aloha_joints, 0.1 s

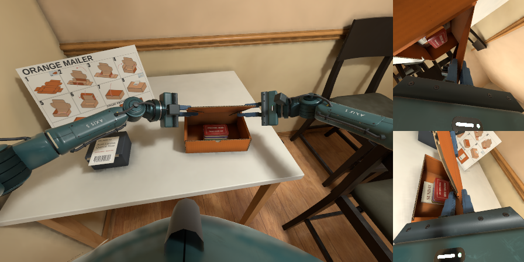R joints 66 55 -82 79 -27 40 -137, 578 -189 143, 38 85 -36, 70 -1 71, 17. L joints 62 31 -76 80 -62 26 -105, 582 -19 145, 34 -87 -34, 70 -1 72, 8. Torso joints 399. Base. Head -3 46. Camera 109 -4 528, 70 -4 -72, -5 -100 0
[1.080, 0.535, -1.318, 1.404, -1.091, 0.448, -1.838, 0.07, 1.147, 0.956, -1.434, 1.382, -0.476, 0.694, -2.388, 0.15, 0.399, 0.000, 0.000, 0.000, -0.051, 0.798]

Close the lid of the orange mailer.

[1.075, 0.531, -1.322, 1.396, -1.092, 0.441, -1.833, 0.05, 1.144, 0.982, -1.424, 1.389, -0.468, 0.718, -2.390, 0.18, 0.399, 0.000, 0.000, 0.000, -0.050, 0.798]
